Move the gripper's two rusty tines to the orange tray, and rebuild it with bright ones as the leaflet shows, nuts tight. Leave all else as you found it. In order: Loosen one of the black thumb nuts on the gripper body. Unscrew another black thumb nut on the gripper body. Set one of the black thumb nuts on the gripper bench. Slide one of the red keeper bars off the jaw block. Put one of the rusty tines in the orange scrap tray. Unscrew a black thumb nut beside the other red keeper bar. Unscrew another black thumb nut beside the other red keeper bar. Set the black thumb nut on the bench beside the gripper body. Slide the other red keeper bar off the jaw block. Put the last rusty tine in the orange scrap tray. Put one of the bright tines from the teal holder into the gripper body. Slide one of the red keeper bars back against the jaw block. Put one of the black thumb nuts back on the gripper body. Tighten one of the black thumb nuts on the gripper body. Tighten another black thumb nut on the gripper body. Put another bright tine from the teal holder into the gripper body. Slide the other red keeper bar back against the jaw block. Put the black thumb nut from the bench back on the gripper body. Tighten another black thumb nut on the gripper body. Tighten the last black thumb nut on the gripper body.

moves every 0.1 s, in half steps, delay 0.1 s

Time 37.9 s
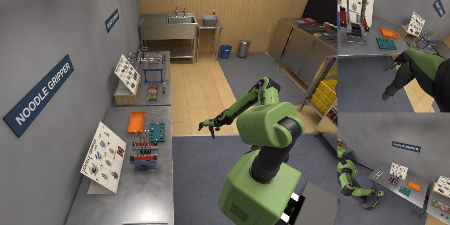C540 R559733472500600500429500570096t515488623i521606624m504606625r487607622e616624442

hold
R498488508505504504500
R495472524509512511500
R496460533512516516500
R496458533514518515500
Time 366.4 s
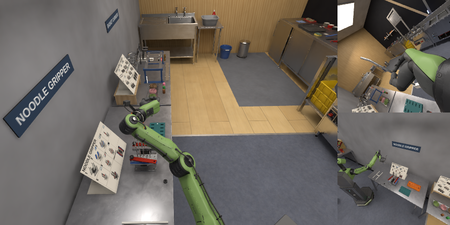C540 R480633443484519597599500516000t518538607i519553608m507545564r489543556e515671370

R498500497 B499500458
B499500467
B499500477
R500500496 B499500487
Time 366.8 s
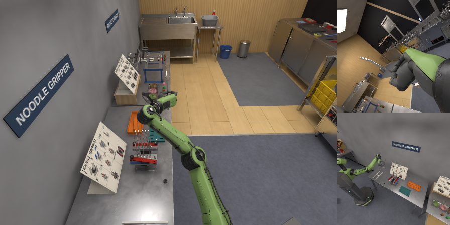C540 R498633452494519598600500506000t518538607i519553608m507545564r489543556e525671376

R497500495
hold
hold
hold
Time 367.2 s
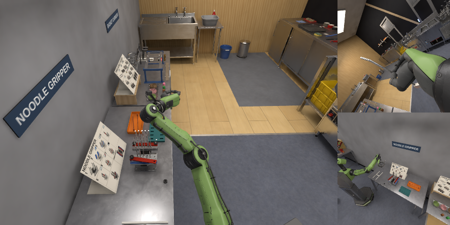C540 R499634453495519598600500505000t518538607i519553608m507545564r489543556e526671377

hold
hold
B500500506
B500500519
R498498497 B500500536
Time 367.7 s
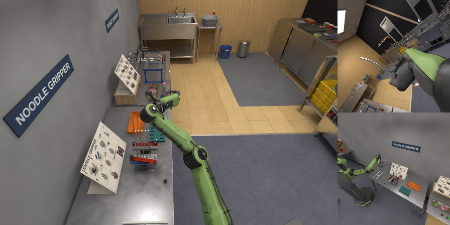C540 R497634452494519598600500506000t518538607i519553608m507545564r489543556e524671376

B500500550
R494500494 B500500561
B500500570
B500500576
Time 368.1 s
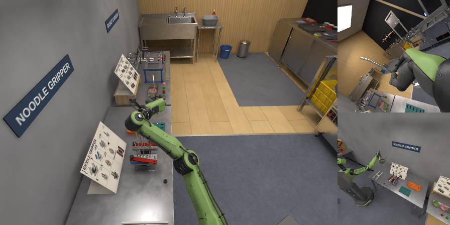C540 R471634437479519596598500521000t518538607i519553608m507545564r489543556e508671365

R501498497 B500500578
B500500576
R501498497 B500500571
B500500563
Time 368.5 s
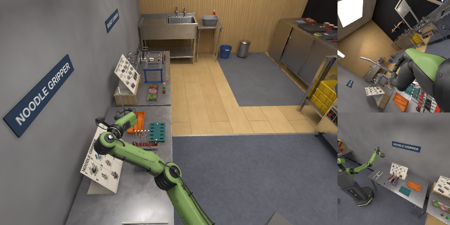C540 R434634406457519588590500544000t518538607i519553608m507545564r489543556e489671347

R503498501 B500500552
B500500539
B501500524
R503498505 B499500509
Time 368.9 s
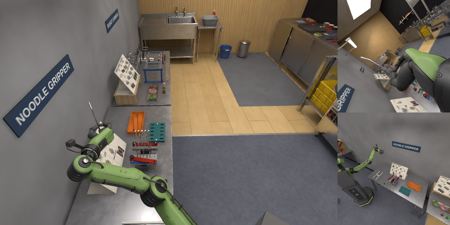C540 R420634388447519583584500554000t518538607i519553608m507545564r489543556e481671335

R503498505 B490500495
B475500484
B459501474
R511498514 B447502466
